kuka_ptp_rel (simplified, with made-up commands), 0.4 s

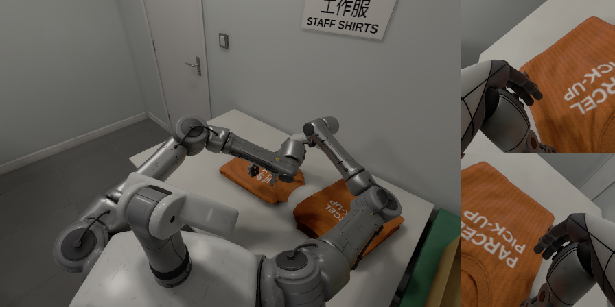R joints 61 57 -39 86 90 -74 -20, 735 -293 106, -2 -2 -100, 57 82 -2, 69, tips 12 8 134, 25 94 135, 6 94 135, -11 95 131. L joints 111 4 -93 81 92 -101 151, 584 -167 104, 1 1 -100, -57 -82 -1, 69, tips 12 -8 134, 25 -94 135, 6 -94 135, -12 -95 131. Torso joints 592. Base. Camera -114 -145 792, 77 13 -63, 16 -99 -2

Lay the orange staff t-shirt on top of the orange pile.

R: PTP_REL {A1 0.49, A2 -1.89, A3 -0.04, A4 -1.91, A5 -0.55, A6 1.15, A7 -0.95}
R: GRIP(69.3)
L: PTP_REL {A1 -0.16, A2 -0.10, A3 -0.26, A4 -0.29, A5 -0.10, A6 -0.13, A7 -0.46}
L: GRIP(69.8)
